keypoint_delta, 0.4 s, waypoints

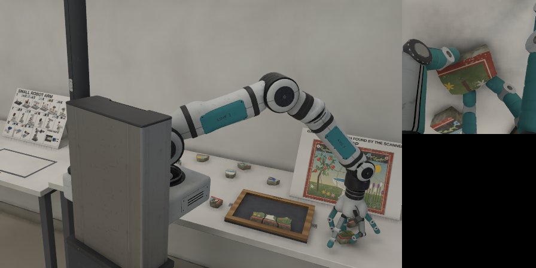R 541 723 1083, 0 100 0, -41 0 91, 45, tips 0 -31 146, 103 -34 138, 17 24 146, -17 25 147, -109 -35 132. Base. Camera 746, 2 33 94, 100 -5 0

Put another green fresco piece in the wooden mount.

R500488500495501514507501487t500509496i503499497m497495498r504493497l498500498 B500500500
